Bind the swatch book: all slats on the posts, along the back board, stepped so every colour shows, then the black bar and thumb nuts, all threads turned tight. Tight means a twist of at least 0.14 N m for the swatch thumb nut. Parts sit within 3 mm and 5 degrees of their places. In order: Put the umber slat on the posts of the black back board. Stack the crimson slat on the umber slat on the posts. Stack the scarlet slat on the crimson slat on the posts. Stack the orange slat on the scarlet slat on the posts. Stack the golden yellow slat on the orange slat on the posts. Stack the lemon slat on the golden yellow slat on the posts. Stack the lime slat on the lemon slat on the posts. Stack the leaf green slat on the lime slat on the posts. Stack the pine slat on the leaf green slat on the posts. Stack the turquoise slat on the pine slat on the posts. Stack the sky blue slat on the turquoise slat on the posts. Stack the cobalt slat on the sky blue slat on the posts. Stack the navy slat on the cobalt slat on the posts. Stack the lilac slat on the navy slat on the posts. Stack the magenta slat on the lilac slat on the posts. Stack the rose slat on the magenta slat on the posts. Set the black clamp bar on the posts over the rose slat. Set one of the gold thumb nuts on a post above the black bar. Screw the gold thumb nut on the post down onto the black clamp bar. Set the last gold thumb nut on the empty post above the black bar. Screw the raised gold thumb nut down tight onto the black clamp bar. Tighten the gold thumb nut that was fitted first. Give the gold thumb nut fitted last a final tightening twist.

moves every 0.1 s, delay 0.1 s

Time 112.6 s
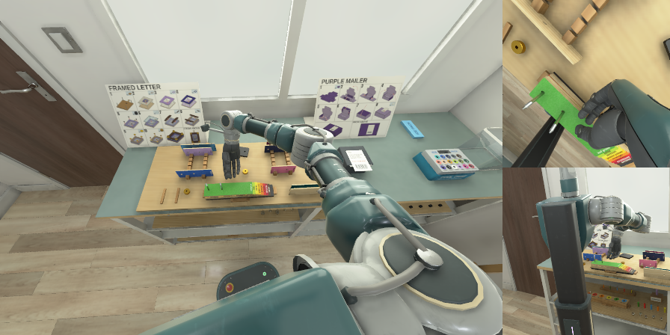C556 R475646342509539409477590537008t516535625i521559626m504557625r488554621l472555609e539586325 E482556

R502473499509475502500t499499500
R509479497509474503500e504483506
R516487495508474504500m500501501e513487504
R521493493507474504500e519491502
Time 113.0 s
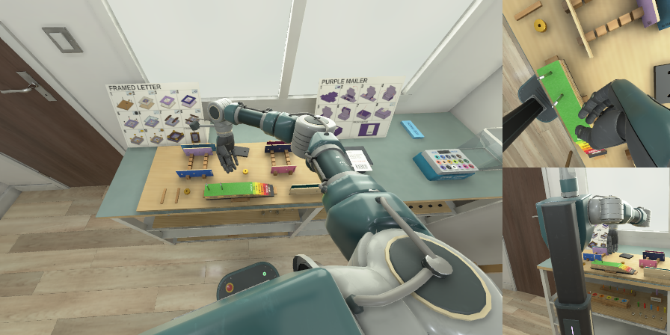C556 R479637343539552424460584536009t515535625i521559625m504558625r488559621l472561609e539578328 E482556

R524497491507474505500e524494500
R525498490506474506500
R526498490505474507500
R526498490504474507500
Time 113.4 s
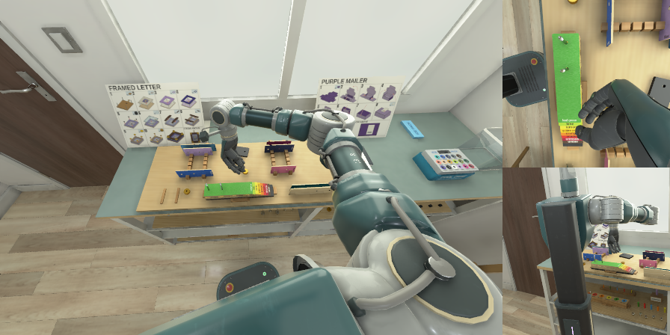C556 R490636340559562449441577525009t515535625i521559625m504559626r488559621l472561609e549575328 E482556

R526498490504475507500
R526498489503475507500
R527498490502474508500
R528499491501474509500
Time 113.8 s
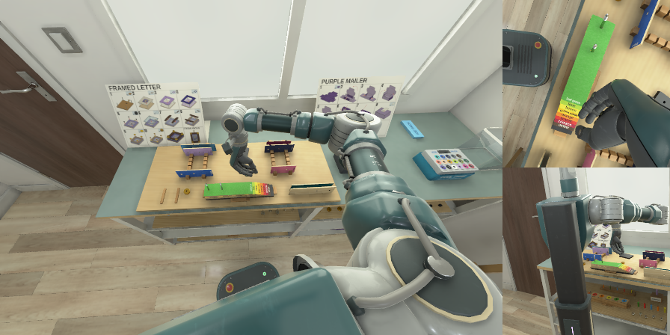C556 R502635338566572478427568503009t515535625i521559625m504559626r488559621l472561609e562574326 E482556

R528499491500475509500
R529499491500475509500e535492485
R529498492499474509500e535491483
R529498492498474509500e533493481
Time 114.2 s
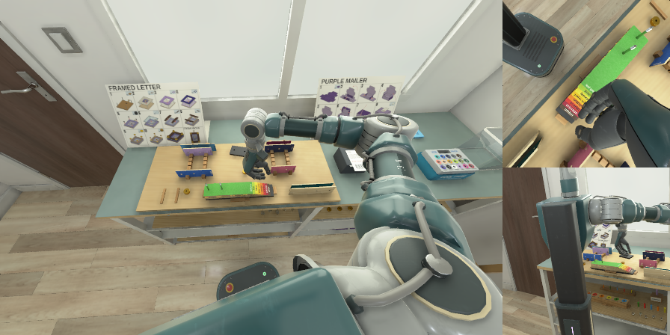C556 R514635336560580503423558475009t515535625i521559625m504559626r488559621l472561609e577571320 E482556

R529499493497474509500e531492480
R529500493496475508500
R529499493495475508500
R529499493494474508500
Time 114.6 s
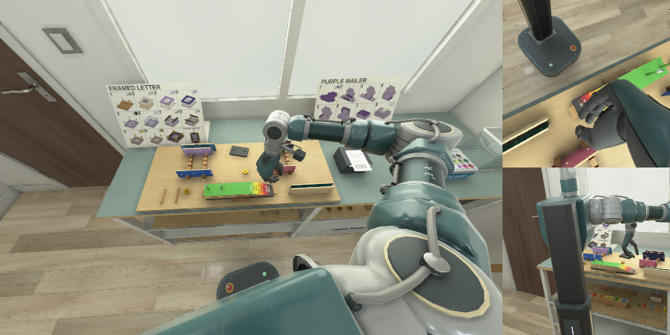C556 R526635334545587519432547444009t515535625i521559625m504559626r488559621l472561609e590568312 E482556

R530499494494474507500
R530499494493474506500
R529499494493474506500
R529499495492474506500
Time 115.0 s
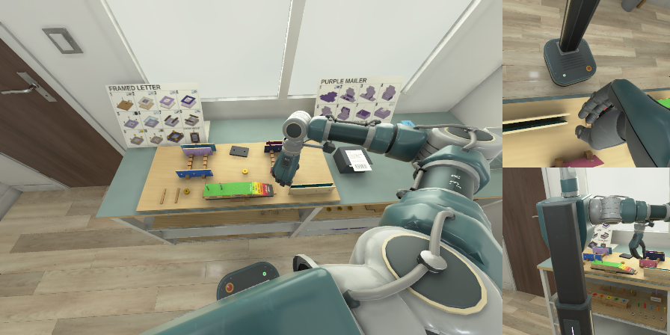C556 R538635332526593525454535418009t515535625i521559625m504559626r488559621l472561609e600565304 E482556

R529499495492474504500
R529500496492474503500
R527503496491475503500
R526507496491476502500
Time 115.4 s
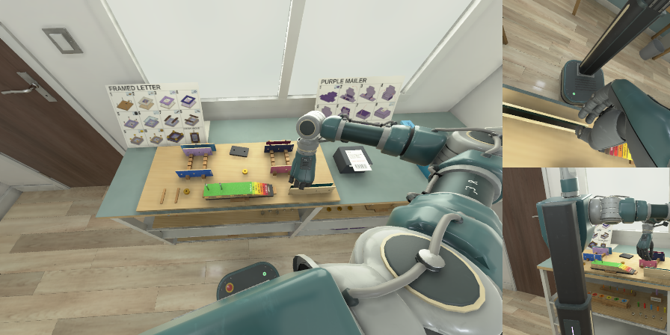C556 R550635330511597521487522403009t515535625i521559625m504559626r488559621l472561609e604562298 E482556

R523515496493478501500
R520521496494482500500
R514520497495487500500
R508514498497492500500
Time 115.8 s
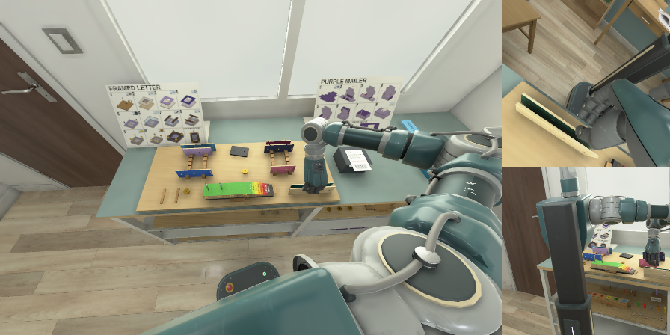C556 R560643328505599512516512402009t515535625i521559625m504559626r488559621l472561609e605563297 E482556

R503506498499496500500
hold
hold
hold
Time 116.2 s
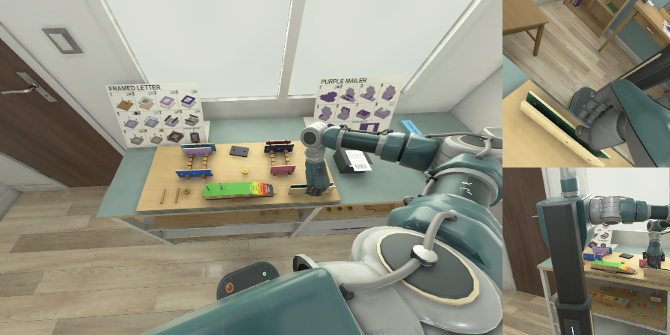C556 R561645328504599511521510403009t515535625i521559625m504559626r488559621l472561609e604565298 E482556

R500503500
R500507500502501499500
R500509500
R499508499
R500506499
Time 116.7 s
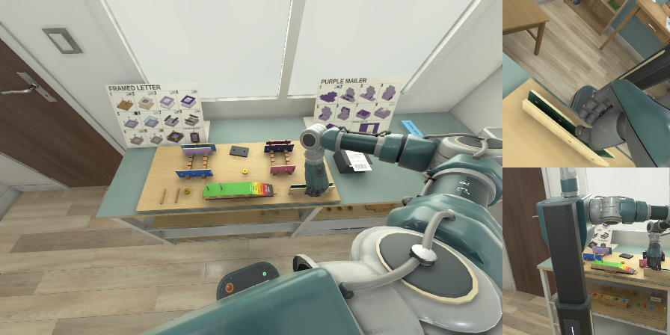C556 R561648329505599513521511403009t515535625i521559625m504559626r488559621l472561609e604565298 E482556

R500504499
R499502498
R499501497
R499501496
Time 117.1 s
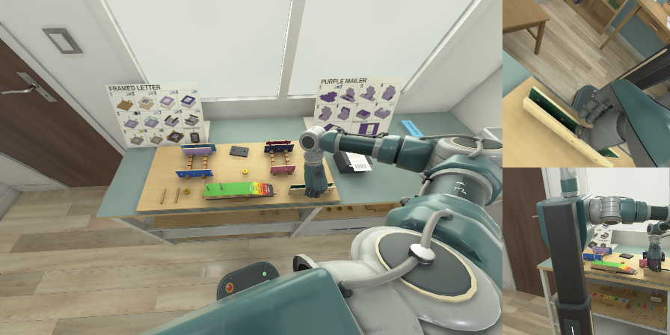C556 R562650329505599512521511403009t515535625i521559625m504559626r488559621l472561609e604566298 E482556

R500501496
R500502497e500497501
R500504498
R499504498
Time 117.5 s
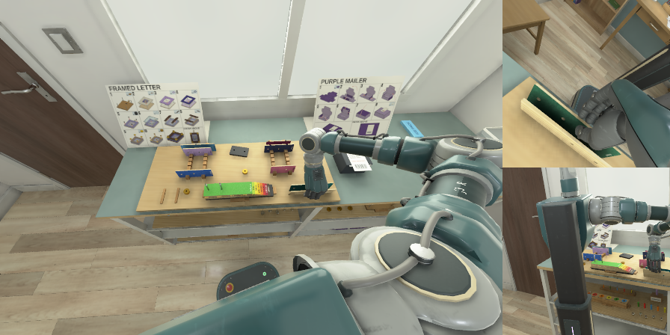C556 R562651328505599512521511403009t515535625i521559625m504559626r488559621l472561609e604566298 E482556

R499504498
R499503498
hold
hold
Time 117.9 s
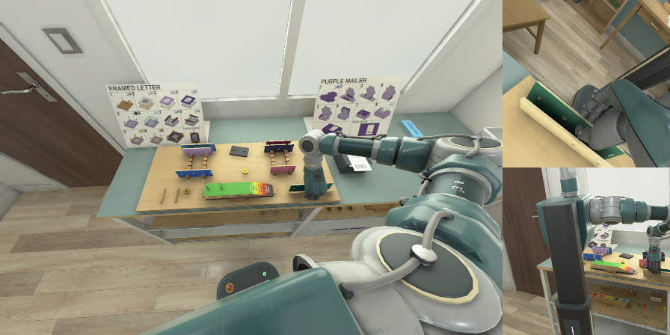C556 R562653327505599513521511403009t515535625i521559625m504559626r488559621l472561609e603566299 E482556

Rt500504500i500498500m500496500r500498500l500498500
Rt500506500i500496500m500494500r500496500l500495500
Ri500496500m500494499r500496500
Rt500505500i500495500m500495499r500496500l500495500
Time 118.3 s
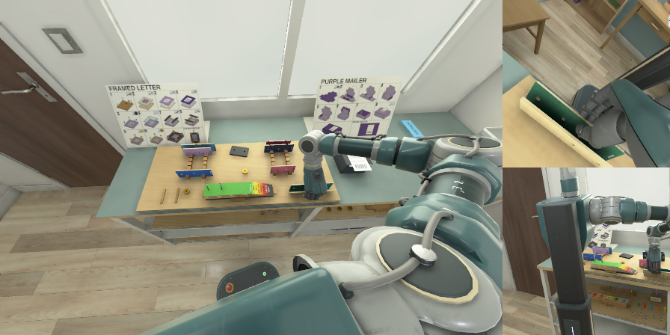C556 R562653327505599513521511403004t515538625i521558625m504555626r488557621l472559609e603566299 E482556

Rt500504498i500498499m500499499r500494500l500495500
Rt501511496i500496498m500498499
Rt502516493i500494497m500496498
Rt502516494i499493497m500496498r500498499
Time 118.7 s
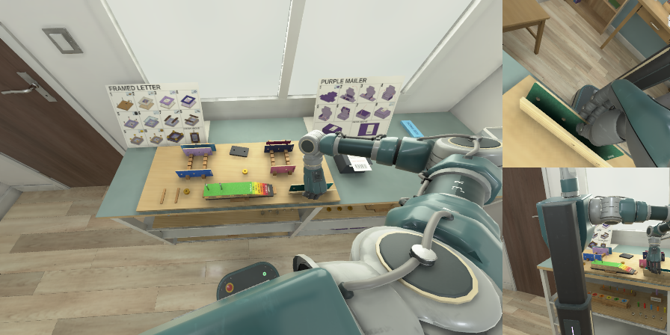C556 R562653327505599513521511403001t515539624i521556625m504554625r488551622l472553609e603566299 E482556

Rt501515494i499492497m500495498r500498499l501499500
Ri499491497
hold
hold
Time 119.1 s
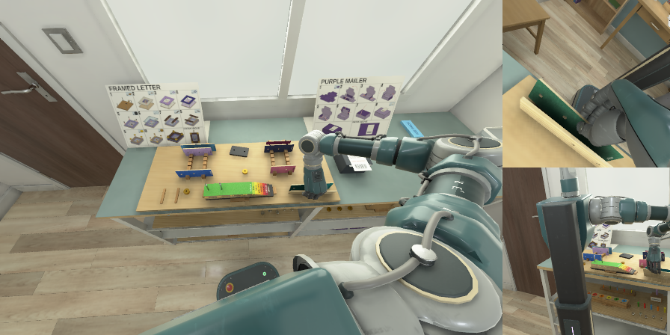C556 R562653327505599513521511403000t515541624i521556625m504553625r487551621l473551609e603566299 E482556

R499493499
R500487499499500500500
R500479500495500500500
R499473501490500500500
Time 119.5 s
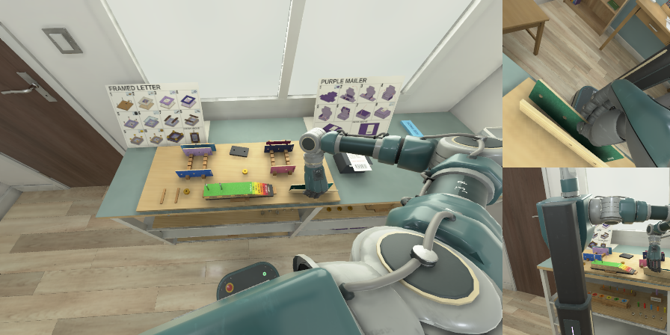C556 R562649327505599511521510403000t515541624i520556625m504553625r487550621l473551609e604565298 E482556

R495468502489502500500
R491466501491507500500
R485470500499515499500
R479478499507521499500
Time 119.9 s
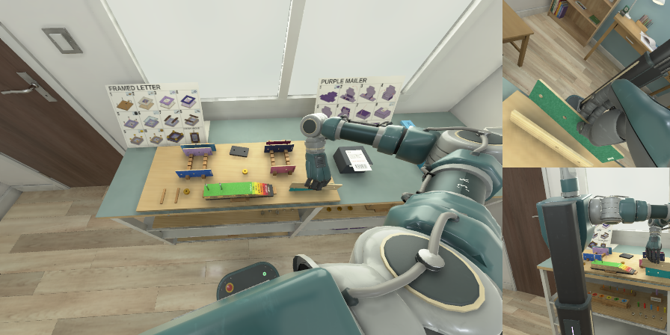C556 R559636327505600497513497401000t515541624i520556625m504553625r487550621l473551609e603564300 E482556

R475488499512525498500t500514495
R475496499512526497500
R475500499512525496500
R474500500512525496500
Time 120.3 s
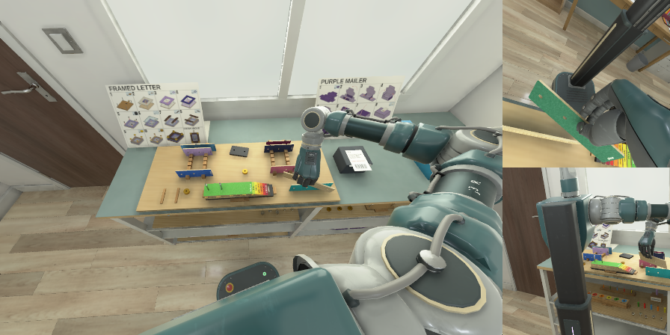C556 R549632328510599511478513403000t515540624i520556625m504553625r487550621l473551609e605562298 E482556

R473500500511525495500
R473500500510526494500e496498506
R473501500510526492500
R473500501509525491500
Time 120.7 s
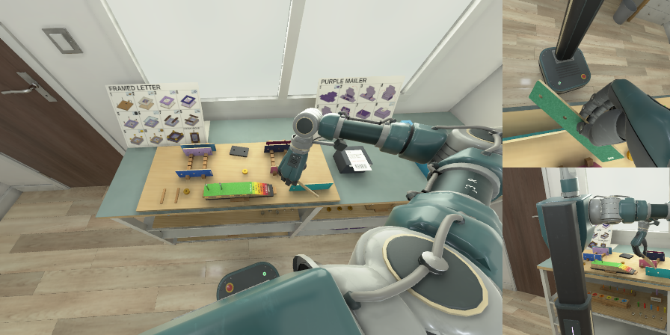C556 R539632329524595520446530422000t515540624i520556625m504553625r487550621l473551609e604562299 E482556

R473501501508525491500
R473501501507526490500
R472501501506526489500
R472500501505525488500
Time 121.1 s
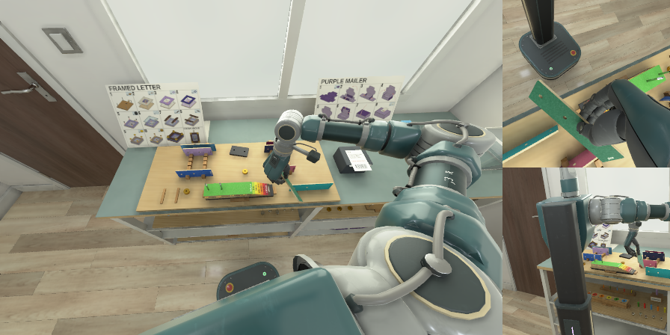C556 R528632330544588517427547450000t515540624i520556625m504553625r487550621l473551609e597564307 E482556

R473500502504525488500
R474500503503526488500
R474501504502526488500
R474501505501526488500
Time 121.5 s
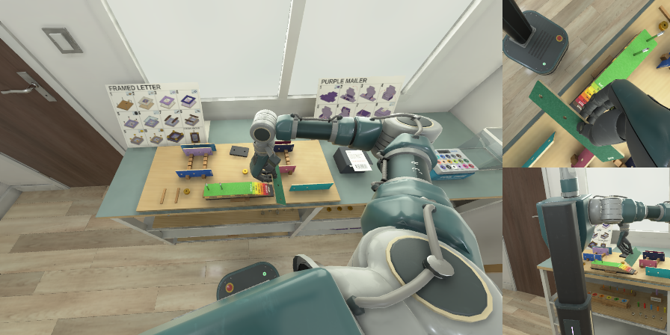C556 R518632331563578500423562481000t515540624i520556625m504553625r487550621l473551609e584568317 E482556

R474501505499525488500e465504518
R475501505498525489500e467503515
R476501506498525489500t499514495m501496498r500498499e468504512
R476501506497526489500e468505510
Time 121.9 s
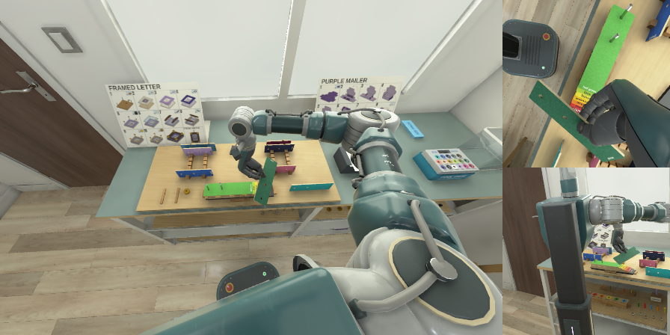C556 R507632332570566473433574507000t515540624i520556625m504553625r487550621l473551609e569570324 E482556

R476501506495526490500
R477501505494525491500
R477501504493525491500
R477501504492525492500
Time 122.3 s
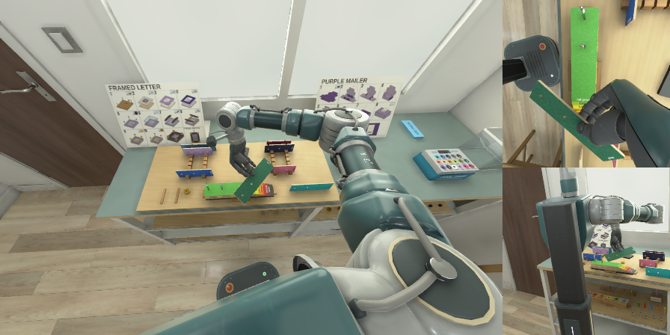C556 R497633334563552442451584523000t515540624i520556625m504553625r487550621l473551609e556573328 E482556

R478501504491525493500
R479501504490525494500
R479502503489525495500
R479503503489525495500
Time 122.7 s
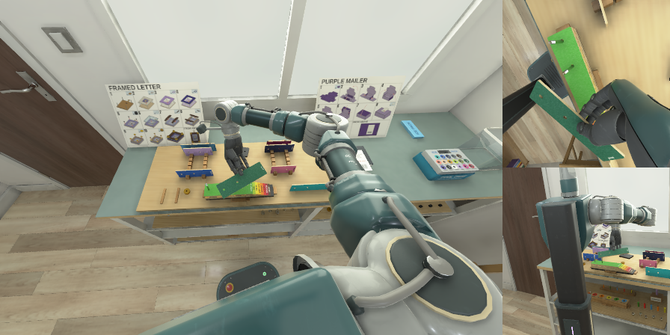C556 R487633335540536416469592525000t515540624i520556625m504553625r487550621l473551609e546577328 E482556

R479504503489525496500
R480506502490524498500e490509497
R484506500492519499500
R490504500494513500500
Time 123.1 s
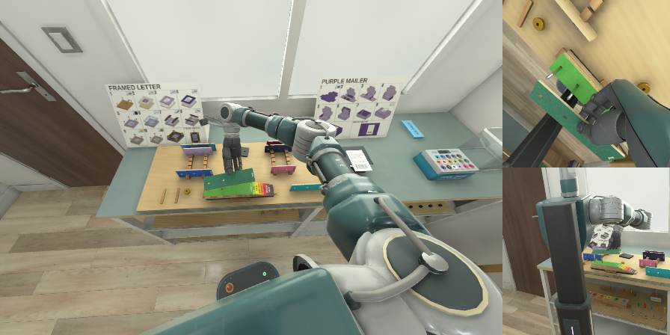C556 R478634336508520402481596518000t515540624i520556625m504553625r487550621l473551609e540581327 E482556

R494502499497507500500
hold
hold
hold
R500503499501500501500
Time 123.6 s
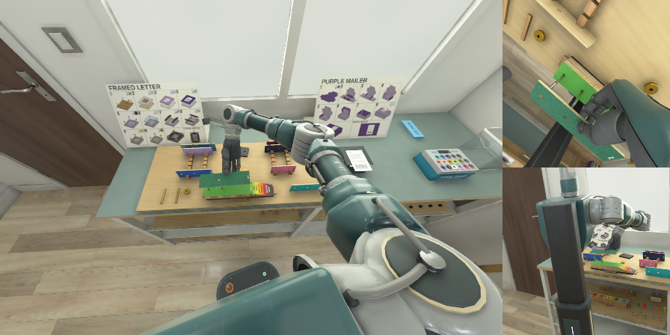C556 R475635337500516401483597516000t515540624i520556625m504553625r487550621l473551609e539583326 E482556

R500507498503501503500
R500510498504501504500
R501510498504501503500
R500511499503501502500
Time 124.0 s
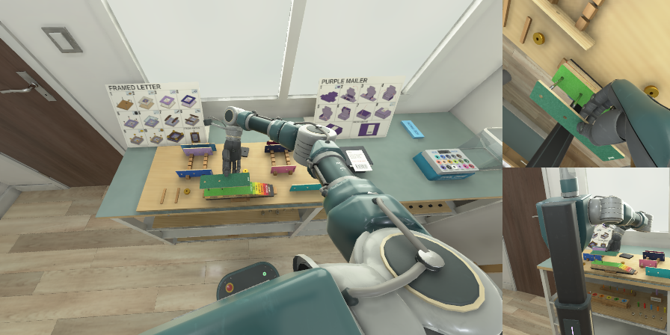C556 R475638337498519402480596519000t515540624i520556625m504553625r487550621l473551609e541584325 E482556

R499510499503500501500
R499508498503500500500
R499506498
R500504498
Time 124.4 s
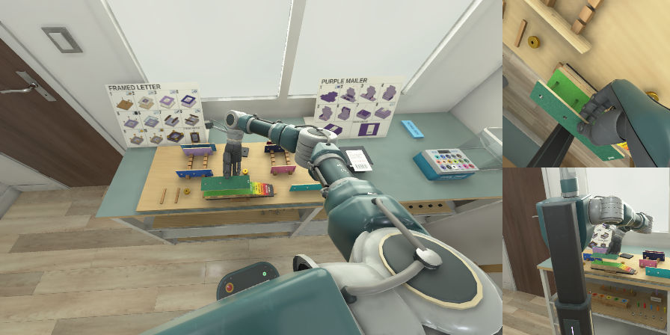C556 R475642337497524403478595524000t515540624i520556625m504553625r487550621l473551609e542586325 E482556

hold
hold
hold
R499501499502500500500
R499503498505500500500
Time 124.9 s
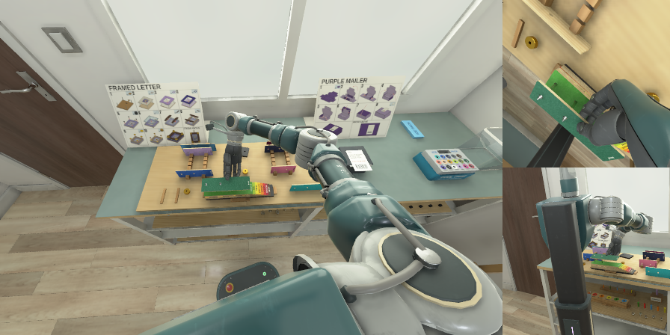C556 R475644337497524403478595524000t515540624i520556625m504553625r487550621l473551609e542586324 E482556

R500506498508500500500
R500509498510500501500
R500509498510500501500
R500507497508500500500t499511496i500493498m500498499
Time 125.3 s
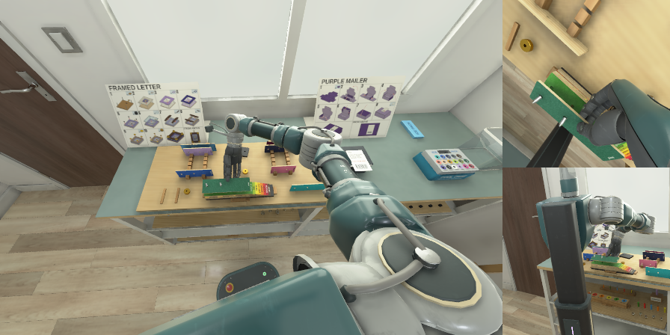C556 R475647337497534406478591534000t515540624i520556625m504553625r487550621l473551609e546586324 E482556

R500504498t500504499i500498499m500499500r500499500
Rt500499500i500501500m500501500r500501500
Rt500499500m500501500r500501500l500502500
Rt500499500i500502500m500502500r500502500l500503500
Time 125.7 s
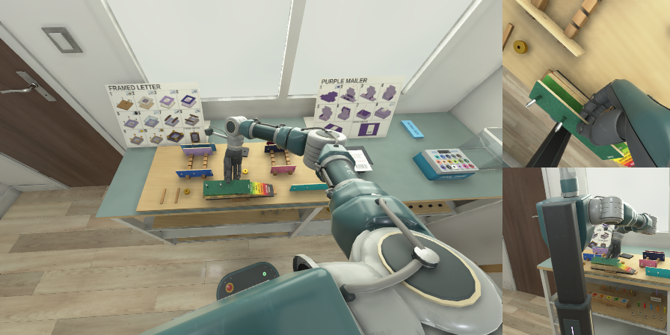C556 R475649336497540409478589540001t515539625i521556625m504554626r487550621l473551609e548587324 E482556

Rt500498500i500503500m500503500r500503500l500503500
Rt500497500i500503500r500503500l500503500
R499499499
hold
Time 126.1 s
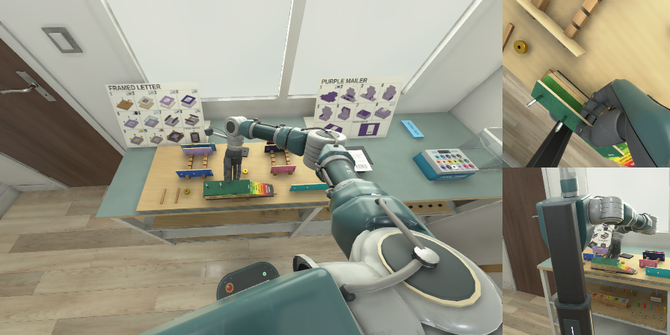C556 R475649336497540408477589540006t515536625i521560625m504557626r487554621l473555609e548587324 E482556

hold
hold
hold
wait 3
R499499503
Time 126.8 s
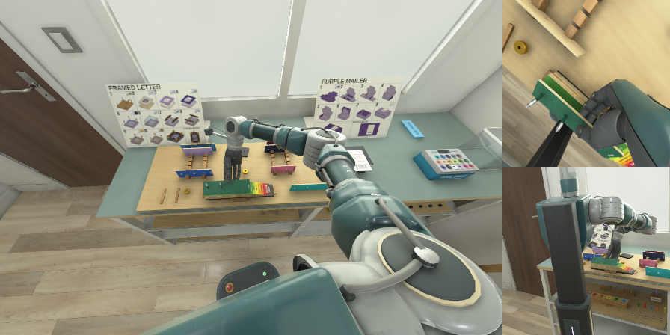C556 R475649336497540408477589540009t515535625i521561625m504557626r487554621l473556609e548587324 E482556

R499497508501500500500t500498500i500502500m500502500r500502500l500502500
R499487512504500500500t500497500i500503500m500504500r500507500l500507500
R501476513508501500500i500502500l500507500e508482507
R512468507515501499500i500499500l500505500
